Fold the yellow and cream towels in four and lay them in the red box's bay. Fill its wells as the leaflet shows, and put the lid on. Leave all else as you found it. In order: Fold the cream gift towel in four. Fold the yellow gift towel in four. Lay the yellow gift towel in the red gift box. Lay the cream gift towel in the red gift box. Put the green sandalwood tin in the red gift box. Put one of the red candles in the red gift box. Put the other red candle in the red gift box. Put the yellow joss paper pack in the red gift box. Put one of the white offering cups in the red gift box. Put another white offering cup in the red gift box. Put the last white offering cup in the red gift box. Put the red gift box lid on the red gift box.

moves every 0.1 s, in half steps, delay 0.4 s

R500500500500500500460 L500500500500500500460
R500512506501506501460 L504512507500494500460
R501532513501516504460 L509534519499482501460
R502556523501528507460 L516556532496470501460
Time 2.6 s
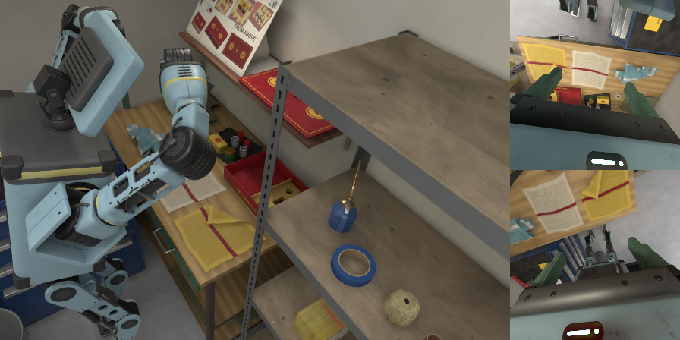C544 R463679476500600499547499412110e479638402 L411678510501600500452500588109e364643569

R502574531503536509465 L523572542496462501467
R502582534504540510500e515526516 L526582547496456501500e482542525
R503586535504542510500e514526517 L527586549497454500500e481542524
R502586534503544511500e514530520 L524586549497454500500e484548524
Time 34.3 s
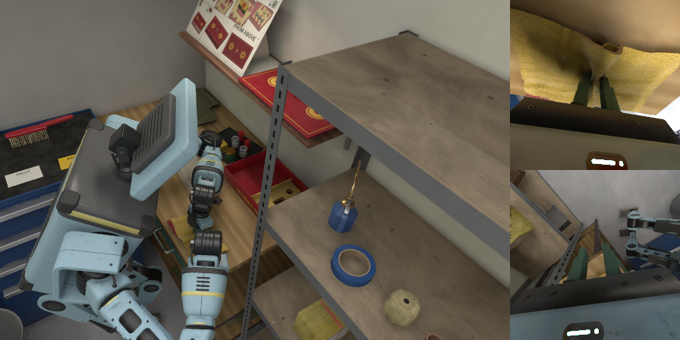C544 R491763392500600499401500483026e483733320 L475796462489599492555500417018e478749543

L499504501500500500495
L499504501500500500495
hold
hold
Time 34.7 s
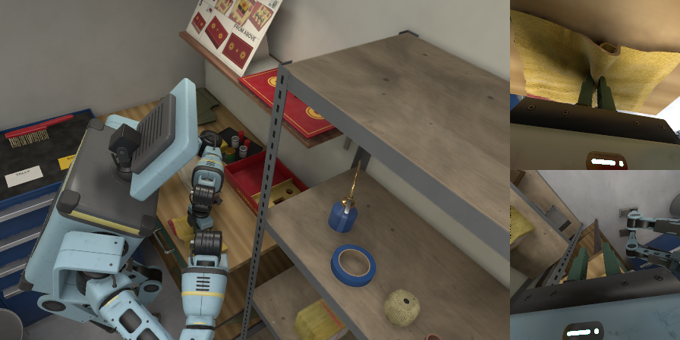C544 R491763392500600499401500483026e483733320 L475796462489599492555500417009e478749543

L500500500
L500494500
L499480501
L500462500
L500438500
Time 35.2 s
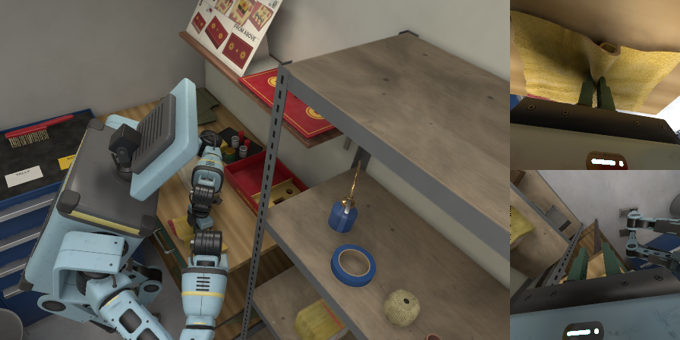C544 R491763392500600499401500483026e483733320 L475796462489599492555499417008e478749543

L500420500
L500412500
L503410503
L508412517503508500500e510434502
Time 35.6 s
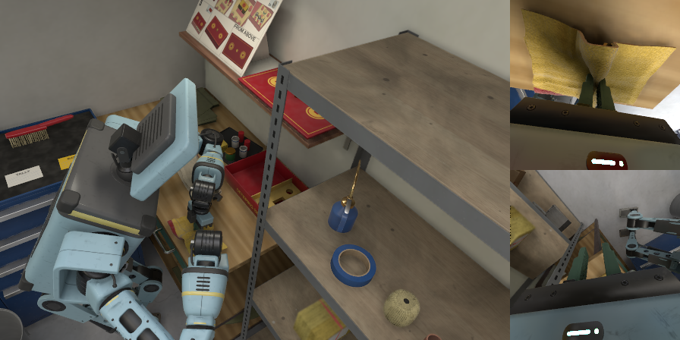C544 R491763392500600499401500483026e483733320 L475785462489599492555499417008e480745543

L515418533506518500500e501416516
L525440556509532497500e483414538
L535464575513542496500e470422547
L540476586514548495500e462434550
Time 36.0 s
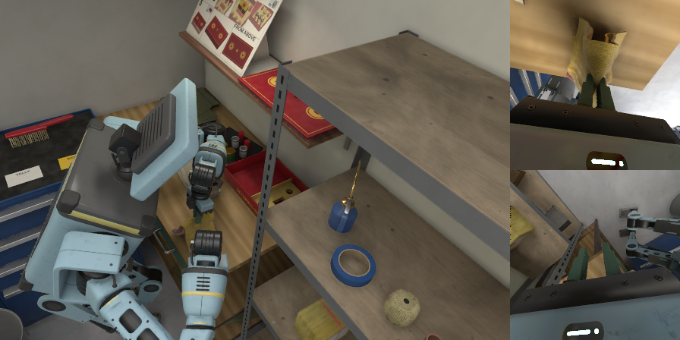C544 R491763392500600499401500483026e483733320 L476766465489599494552500414008e483733542

L541480587514550495500e459448547
L540480586514548495500e458454545
L541480585514548495500e455456540
L541482585514550495500e454458535
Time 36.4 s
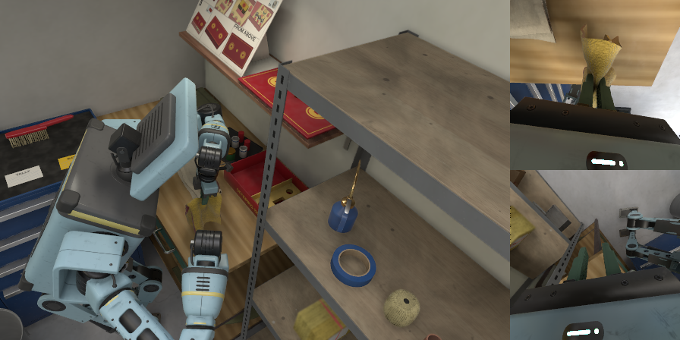C544 R491763392500600499401500483026e483733320 L482758479491600504527507404008e477716552

L541482585514550495500e451464535
L541478582514550495500e451472535
L543480583514550495500e454488533
L550484585514548495500
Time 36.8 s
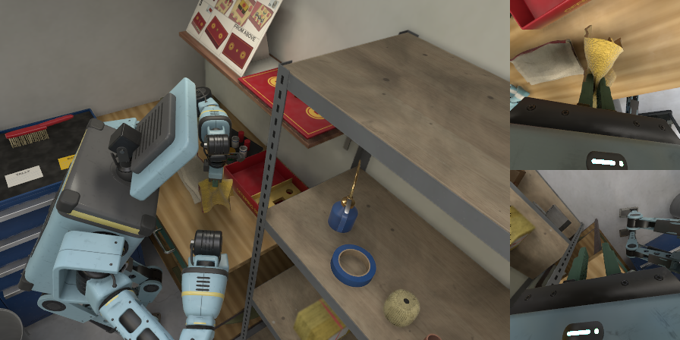C544 R491763392500600499401500483026e483733320 L493753500500598518487518402008e467706561

L558490585516548496500
L568500581517544495500
L577510576519538493500
L586518570519532493500e498514504
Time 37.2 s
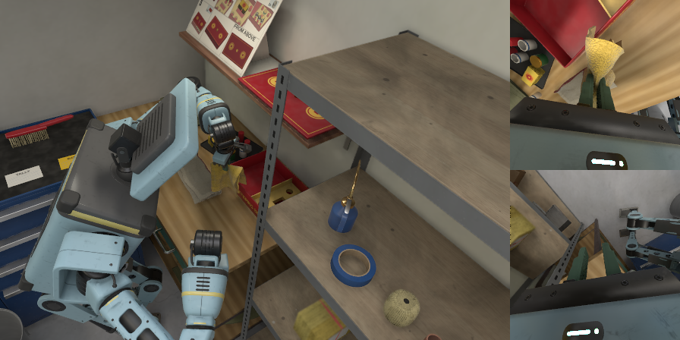C544 R491763392500600499401500483026e483733320 L501750516510596525458527413007e457703569

L589524565519526493500e509510497
L589526562517524492500e511510495
L587528558516522493500
L581526553511516495500
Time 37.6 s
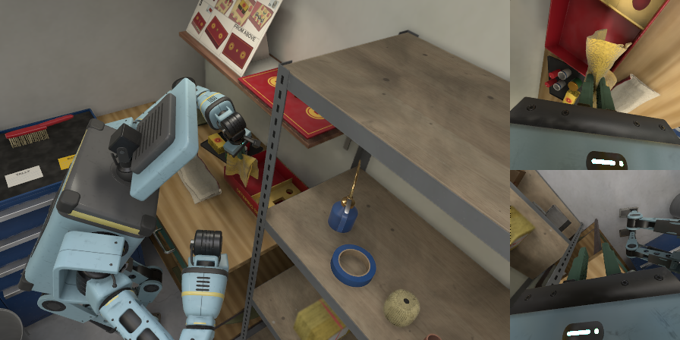C544 R491763392500600499401500483026e483733320 L517751534521592533437539432007e453707571

L575522547507510493500
L569524544506506495500
L561528539504502496500
L525538512
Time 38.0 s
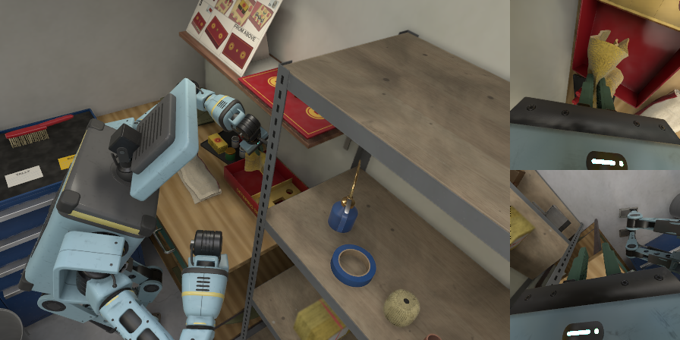C544 R491763392500600499401500483026e483733320 L536757548529587540430548447007e457710570

L486546485497502500500
L463548469497502503500
L454548466497500503500
L456548468497500506500
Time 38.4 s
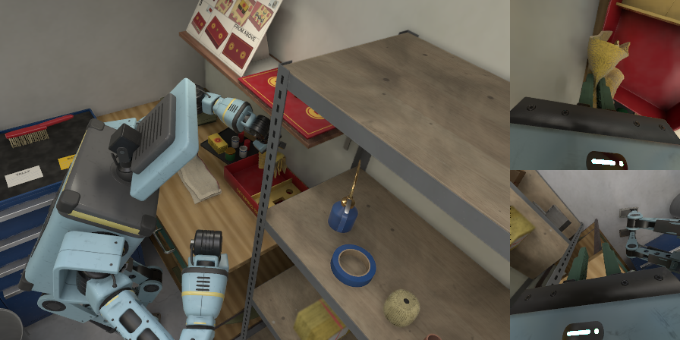C544 R491763392500600499401500483026e483733320 L547763555532585542430551450007e461713568

L458550471496500507500
L460550469496500507500
L458548471496500507500
L461546473
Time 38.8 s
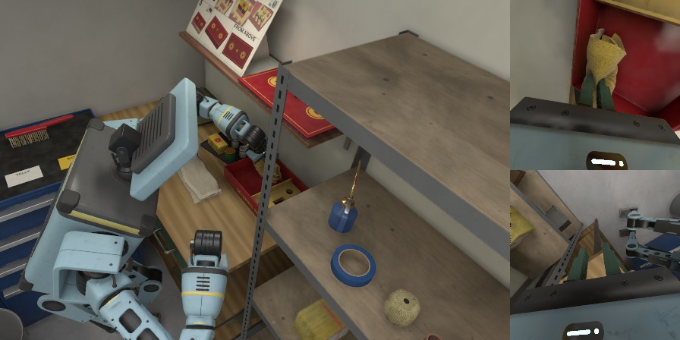C544 R491763392500600499401500483026e483733320 L538774549530587539429548449007e458717570

L467542476497500503500
L472538479
L476530484
L485516490500502503500
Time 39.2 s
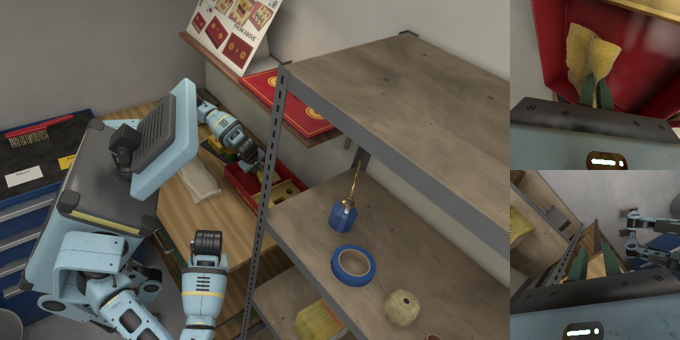C544 R491763392500600499401500483026e483733320 L528785542527589537427544447007e457721571

L496504496
hold
hold
L500500500
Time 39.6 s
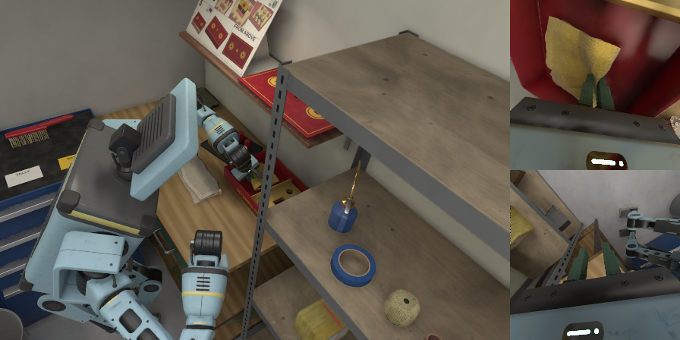C544 R491763392500600499401500483026e483733320 L524790539526589536427543447007e456723571

L500500500500500500520
hold
hold
hold
L499500499
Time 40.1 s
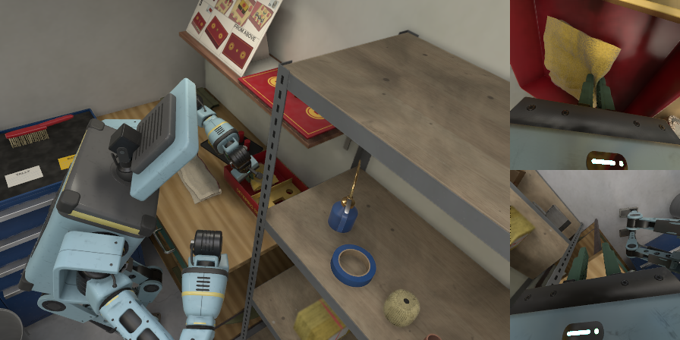C544 R491763392500600499401500483026e483733320 L524790539526590536427543447011e457723571

L488492490500500497500
L474480481
L471468478e491484505
L475458479499500501500e496480501
L482442487496500504500e491476505
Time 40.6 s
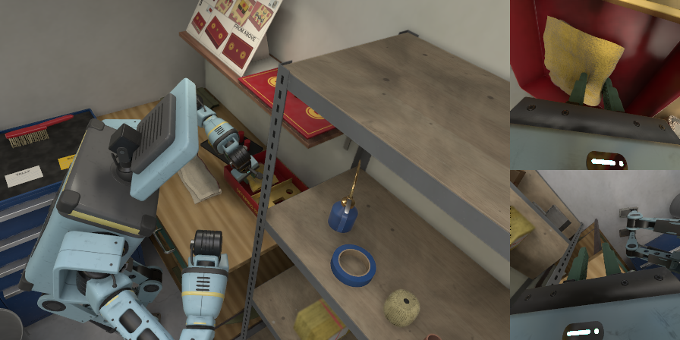C544 R491763392500600499401500483026e483733320 L524790538526589536427543447027e456723571

L486428494494498508500e490472507
L477426499491488508500e487470507
L465434503490476507537
L450462508489464505500
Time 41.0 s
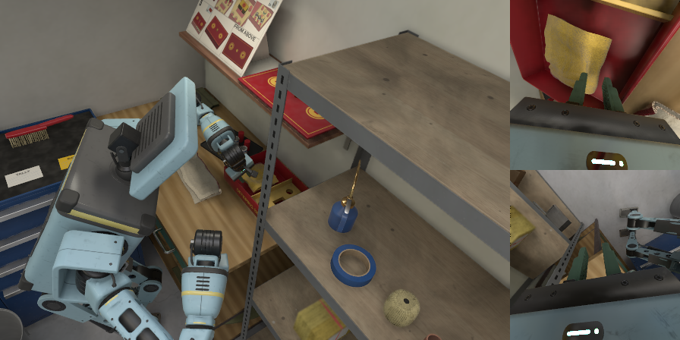C544 R491763392500600499401500483026e483733320 L518782534527590535427543447027e454719572

L445488511489458505500
L443500513487456504500
L443502513487454504500
L442504511487454504500
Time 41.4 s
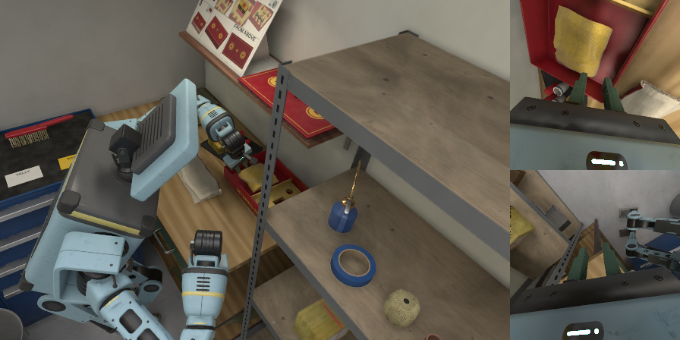C544 R491763392500600499401500483026e483733320 L510767534516594531435534432048e450714575

L443504510489456503500
L443502510489456503500
L443502510487456504500
L443502510487456504500
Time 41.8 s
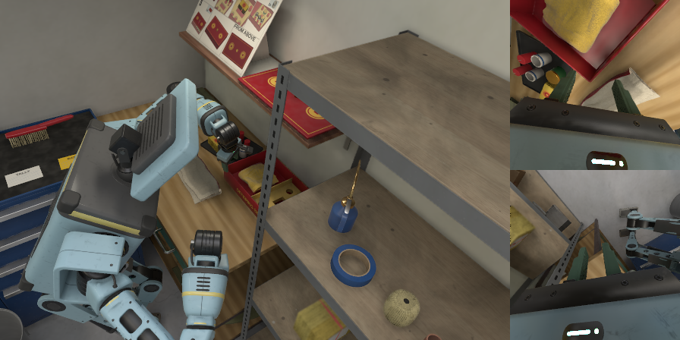C544 R491763392500600499401500483026e483733320 L499767536506596526458526413064e442716578

L445502508487456504500
L445500508487456504500
L446500510487456504500
L446500510487456504500
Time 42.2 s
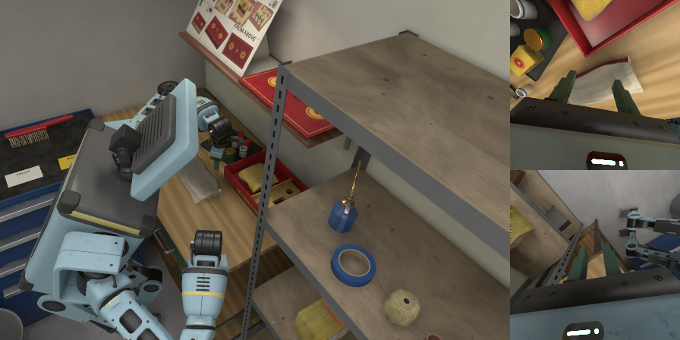C544 R491763392500600499401500483026e483733320 L486768538496598517489517402064e431718582

L445502508487456504500
L447512508490458504500
L455524507490462504500
L473532503493476501500
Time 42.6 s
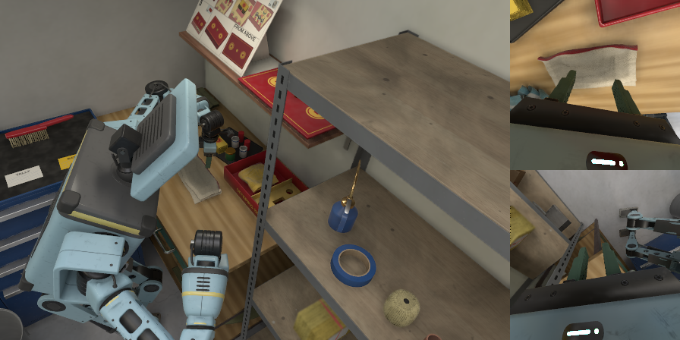C544 R491763392500600499401500483026e483733320 L474768540490599505523507403064e416721584

L492536500
L500524500
L501508501
hold
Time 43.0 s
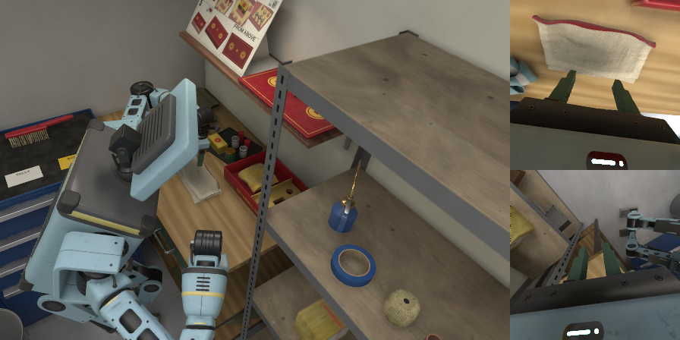C544 R491763392500600499401500483026e483733320 L463772542489599493552500414064e403723584

L500500500
L500502500
L504514502
L508532503499498501500
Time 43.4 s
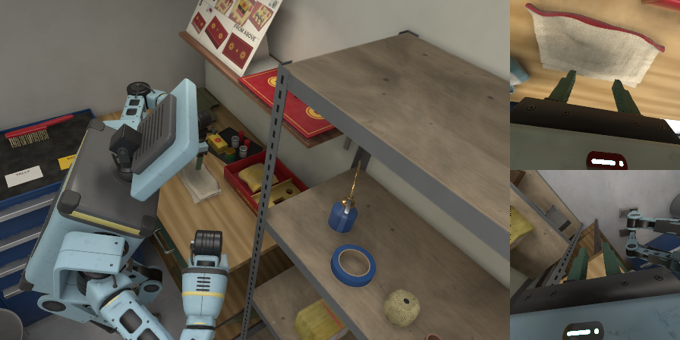C544 R491763392500600499401500483026e483733320 L463776542489599493552500414064e402723584

L513548505
L514560503501498501500
L510558502
L504550502
L501540501
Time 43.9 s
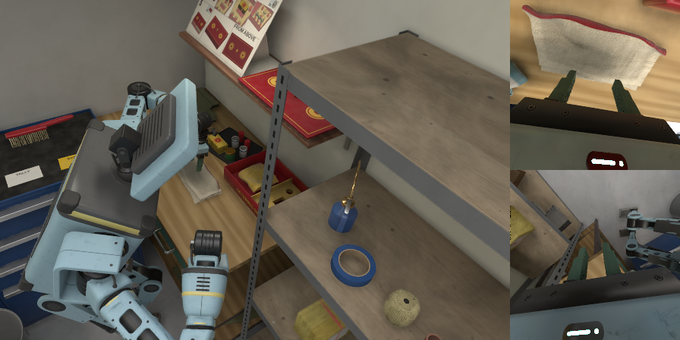C544 R491763392500600499401500483026e483733320 L464781543488599492552500415064e404723584

L501530501
L500518500
hold
hold
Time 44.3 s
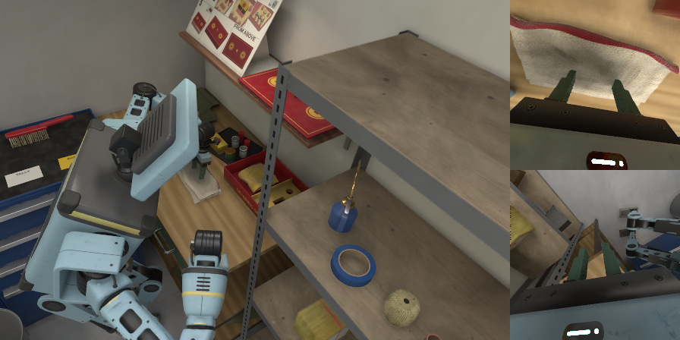C544 R491763392500600499401500483026e483733320 L466793543488599493553501415064e407724584

hold
L500502500
hold
L500504500
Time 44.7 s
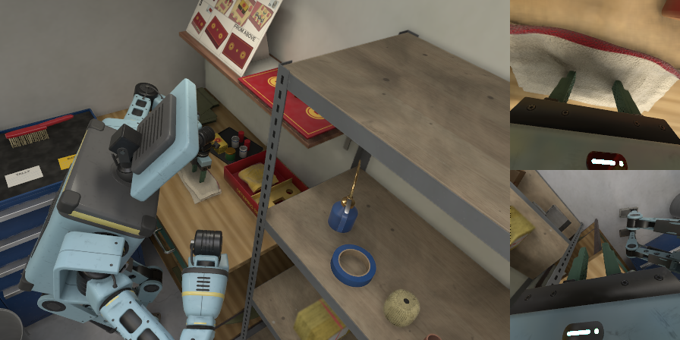C544 R491763392500600499401500483026e483733320 L466796543488599493553500415064e408724584

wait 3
L500504500
L500504500500500500490
L500504500500500500490
L500504500500500500490
L500504500499500501490
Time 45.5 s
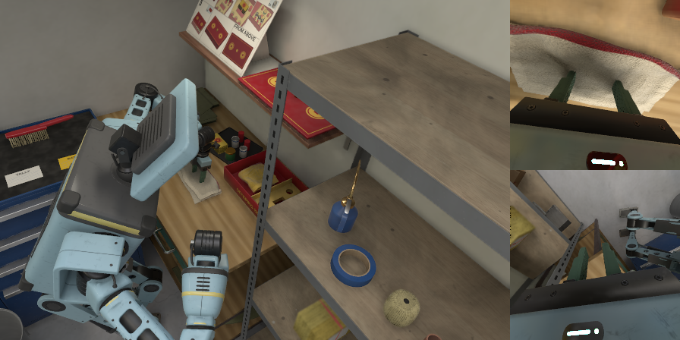C544 R491763392500600499401500483026e483733320 L466796543488599493553500415064e408724584

L500504500499500501490
L500504500500500500490
L500504500500500500490
L500504500500500500490
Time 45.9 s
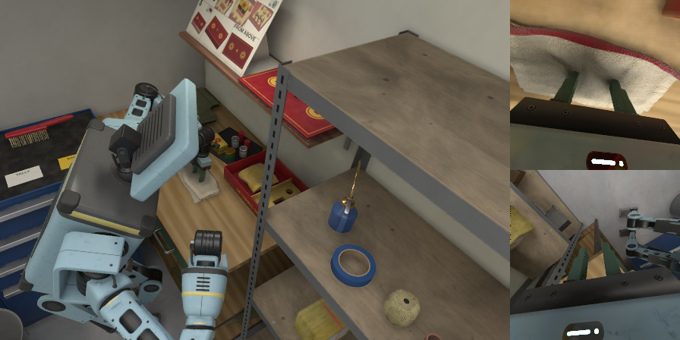C544 R491763392500600499401500483026e483733320 L466796543488599493553500415045e408724584

L500506500500500500490
L499504501500500500490
L499504501500500500490
L500506500500500500490
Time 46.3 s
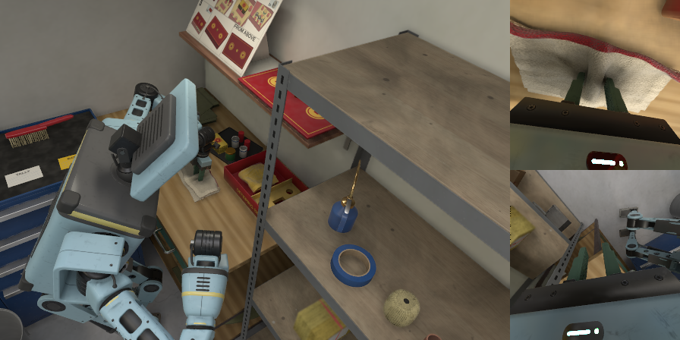C544 R491763392500600499401500483026e483733320 L466796543488599493553500415028e408724584

L499504499500500500491
L499504499500500500491
L500504500499500501492
L500504500499500501493
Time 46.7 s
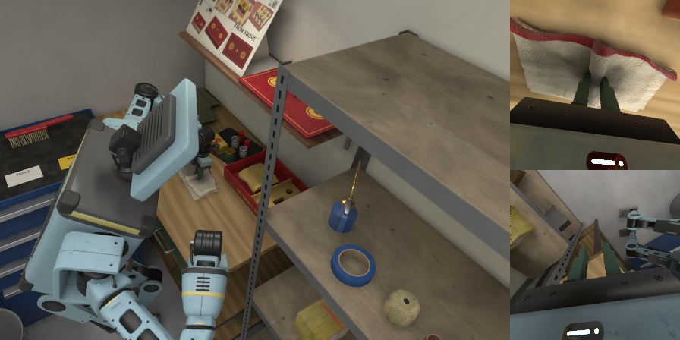C544 R491763392500600499401500483026e483733320 L466796543488599493553500415015e408724584

L500506500500500500493
L500506500500500500493
L500504500500500500494
hold
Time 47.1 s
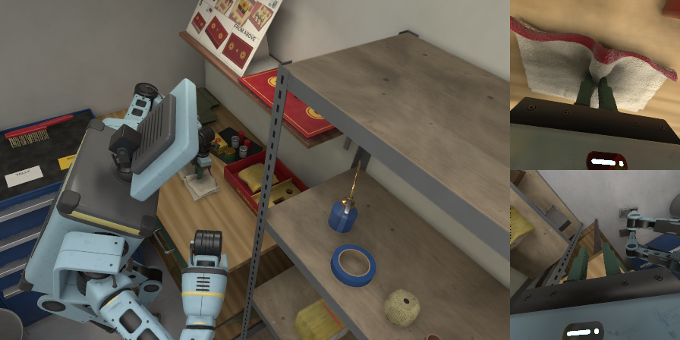C544 R491763392500600499401500483026e483733320 L466796543488599493553500415013e408724584

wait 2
L500500500
L500494500
L499480499
L499464499500500500494
L500442500500500500495
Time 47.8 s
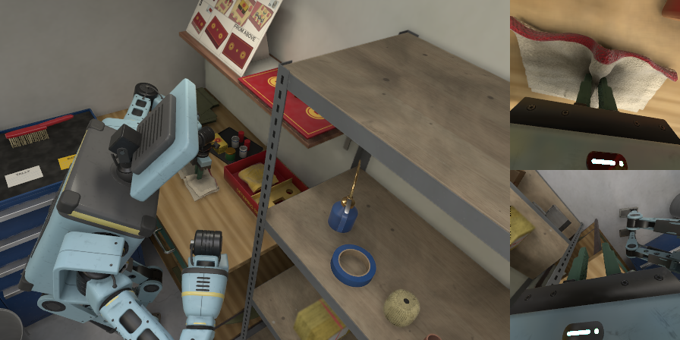C544 R491763392500600499401500483026e483733320 L466796543488599493553500415013e408724584

L501422501500500500495
L500414500
L501414499500502500500
L509414497501508501500
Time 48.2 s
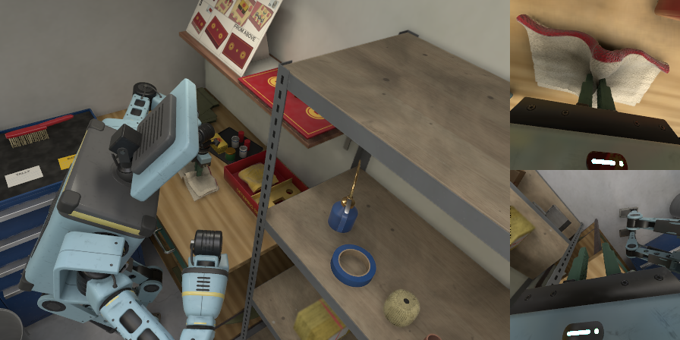C544 R491763392500600499401500483026e483733320 L466788543488599493553500415009e406723584

L516416493503516500500
L530436485509530497500
L545460477513540496500
L550474475513546496500
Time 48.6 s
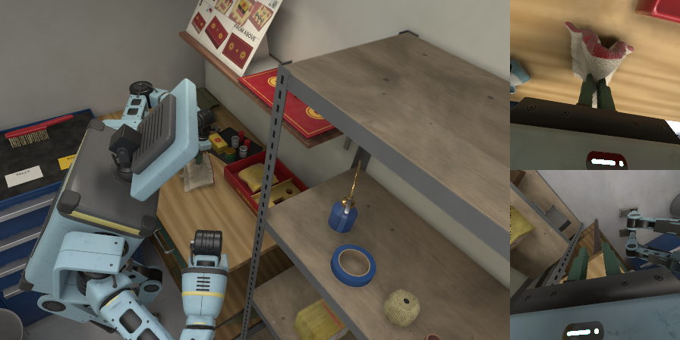C544 R491763392500600499401500483026e483733320 L467769543488599494551500414009e407722584

Re500502500 L552480476514548495500e577482488
L552482476514548495500
L552480473513548493500
L552482473513546493500
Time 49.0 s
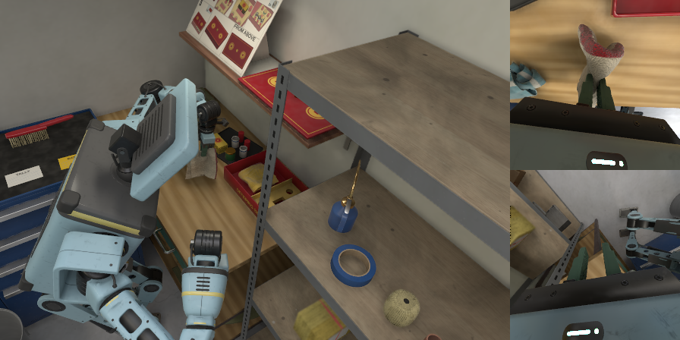C544 R491763392500600499401500483026e483733320 L475758538490599504526507404008e422719584

L553480475514546495500
L553480475514548495500
L553480475513548493500e546474476
L556482480514546495500e539466477
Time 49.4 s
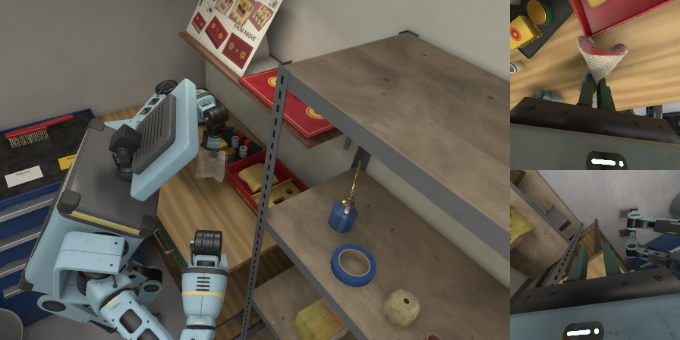C544 R491763392500600499401500483026e483733320 L488753532499598518487518402008e438716580

L561486489516544493500e535468476
L575494509520542489500e523478484
L585500529526540487500e519486485
L591506546527534485500
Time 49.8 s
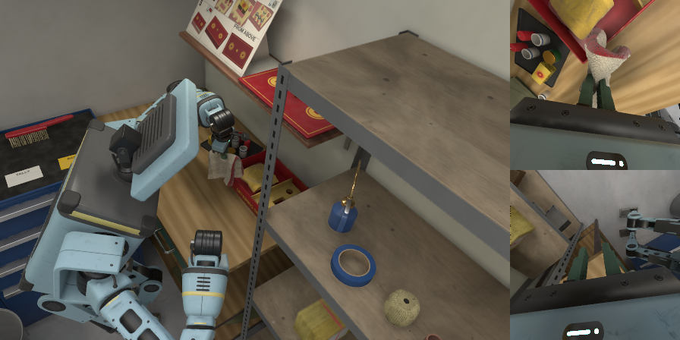C544 R491763392500600499401500483026e483733320 L501749527511596527456529415008e449711574

L590512558527528485500
L590512563524524485500
L587514561522520485500
L580514556514514489500
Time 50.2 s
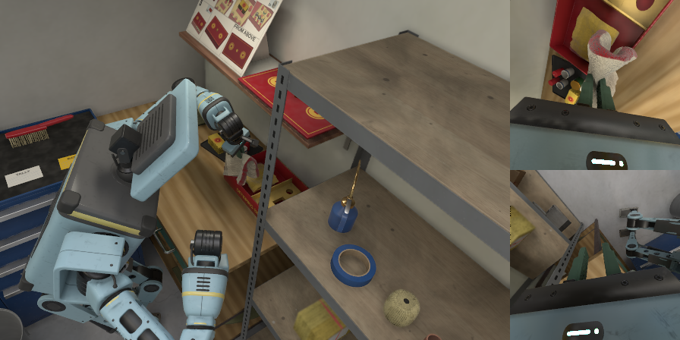C544 R491763392500600499401500483026e483734320 L520749535528588539439548437008e454708571

L571514552509508495500
L568514549504504496500
L560516543
L535524525499500501500
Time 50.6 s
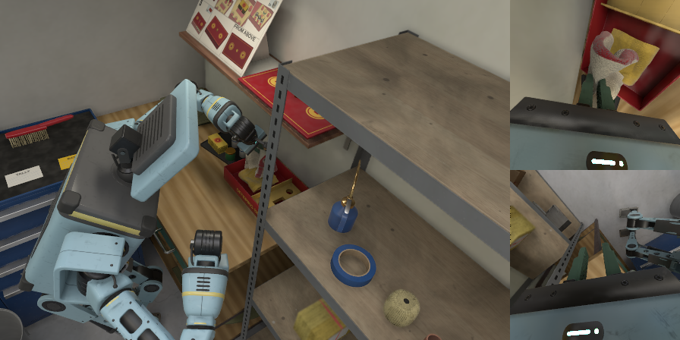C544 R491763392500600499401500483026e483734320 L536752546539580546436559452008e456711571

L505534506497500503500
L476540484496500504500
L454540469497500506500
L447540465496502507500
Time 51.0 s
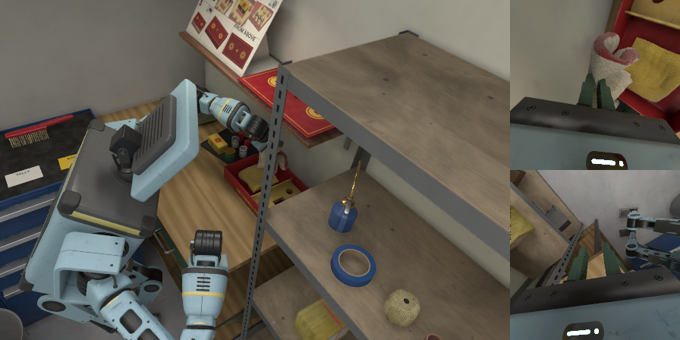C544 R491763392500600499401500483026e483734320 L548756555540579546435560453008e459713569

L449542466494502508500
L453544468494500511500
L456544468494500511500
L458544471493500510500
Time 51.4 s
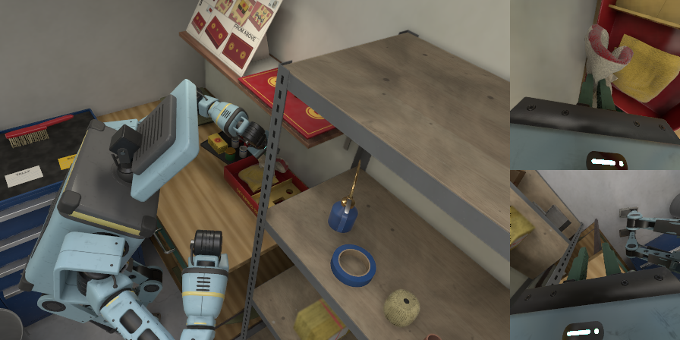C544 R491763392500600499401500483026e483734320 L539765548537582543433556452008e457716571

L460544472494500508500e499510501
L465544475496500507500e500506500
L471542478496500507500
L475538482496500507500
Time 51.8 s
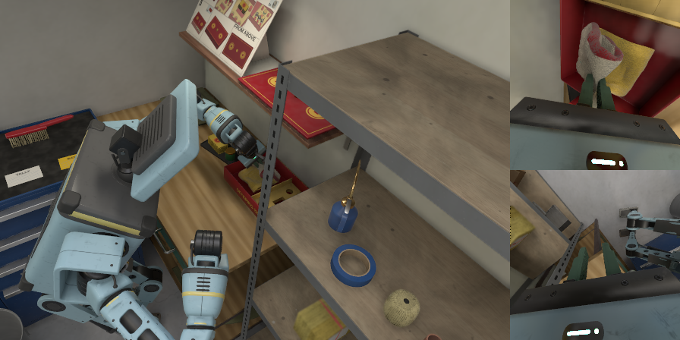C544 R491763392500600499401500483026e483734320 L530774542532586540429550449008e456720572

L478534485
L489518491497500503500
hold
L500500500
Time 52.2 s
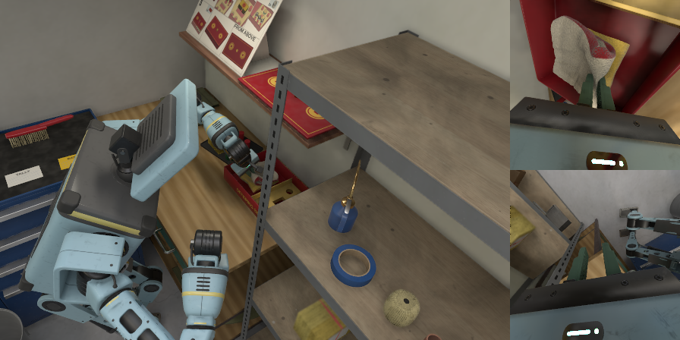C544 R491763392500600499401500483026e483733320 L523783537528589537427545448008e456722572

hold
L499500501500500500520
hold
L500500500
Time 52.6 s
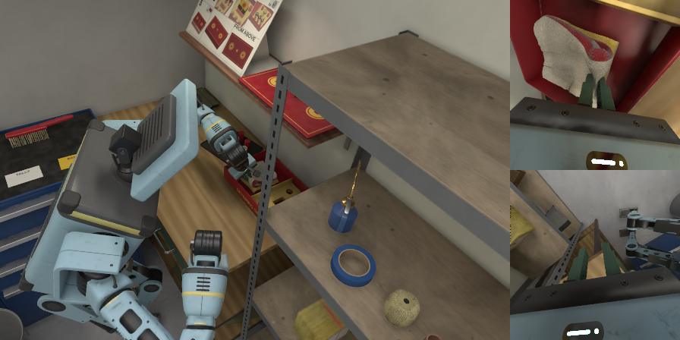C544 R491763392500600499401500483026e483733320 L522786536527589536427544447008e456723572

hold
hold
hold
hold
L490492493501500499500
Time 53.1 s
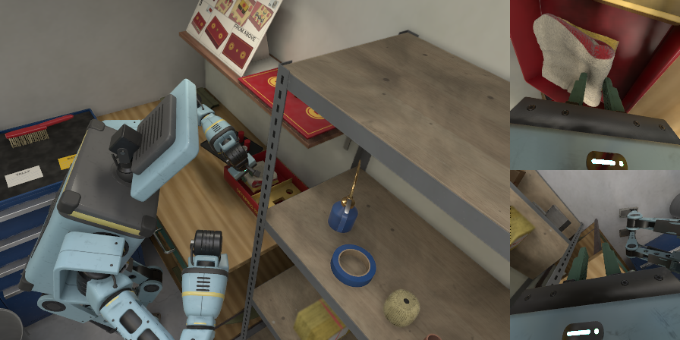C544 R491763392500600499401500483026e483733320 L522786536527589536427544447028e455723572

L475482482
L471470481
L475460485500500503500
L482444492494500505500
L487428504490498507534
